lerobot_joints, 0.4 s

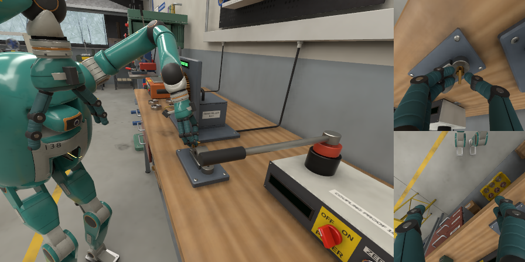R joints 126 65 -74 108 117 -97 -17, 421 -126 198, 0 0 -100, 0 100 0, 126, tips 0 -75 146, 12 74 147, -12 74 147. L joints 141 60 -125 103 -81 51 158, 577 181 72, 36 2 -93, -7 100 -1, 17, tips 0 18 145, 12 -17 146, -12 -16 146. Torso joints 434. Camera 818 -355 375, -36 84 -41, 91 41 5
{"right_j1.pos": 126.3, "right_j2.pos": 64.8, "right_j3.pos": -74.4, "right_j4.pos": 107.7, "right_j5.pos": 116.7, "right_j6.pos": -97.3, "right_j7.pos": -16.8, "right_grip.pos": 100, "right_thumb_x.pos": 0.0, "right_thumb_y.pos": -74.9, "right_thumb_z.pos": 145.6, "right_index_x.pos": 11.5, "right_index_y.pos": 73.6, "right_index_z.pos": 146.7, "right_middle_x.pos": -11.5, "right_middle_y.pos": 73.6, "right_middle_z.pos": 146.7, "left_j1.pos": 140.8, "left_j2.pos": 60.3, "left_j3.pos": -124.9, "left_j4.pos": 102.7, "left_j5.pos": -81.1, "left_j6.pos": 50.7, "left_j7.pos": 157.6, "left_grip.pos": 14, "left_thumb_x.pos": 0.0, "left_thumb_y.pos": 17.9, "left_thumb_z.pos": 145.2, "left_index_x.pos": 11.5, "left_index_y.pos": -17.0, "left_index_z.pos": 146.2, "left_middle_x.pos": -11.5, "left_middle_y.pos": -16.2, "left_middle_z.pos": 146.4, "t1.pos": 433.6}

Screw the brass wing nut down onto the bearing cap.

{"right_j1.pos": 126.3, "right_j2.pos": 64.8, "right_j3.pos": -74.4, "right_j4.pos": 107.7, "right_j5.pos": 116.7, "right_j6.pos": -97.3, "right_j7.pos": -16.8, "right_grip.pos": 100, "right_thumb_x.pos": 0.0, "right_thumb_y.pos": -74.9, "right_thumb_z.pos": 145.6, "right_index_x.pos": 11.5, "right_index_y.pos": 73.6, "right_index_z.pos": 146.8, "right_middle_x.pos": -11.5, "right_middle_y.pos": 73.6, "right_middle_z.pos": 146.8, "left_j1.pos": 138.1, "left_j2.pos": 58.5, "left_j3.pos": -121.8, "left_j4.pos": 95.2, "left_j5.pos": -71.1, "left_j6.pos": 56.8, "left_j7.pos": 148.7, "left_grip.pos": 14, "left_thumb_x.pos": 0.0, "left_thumb_y.pos": 18.0, "left_thumb_z.pos": 145.8, "left_index_x.pos": 11.5, "left_index_y.pos": -17.1, "left_index_z.pos": 146.2, "left_middle_x.pos": -11.5, "left_middle_y.pos": -15.7, "left_middle_z.pos": 146.5, "t1.pos": 433.6}
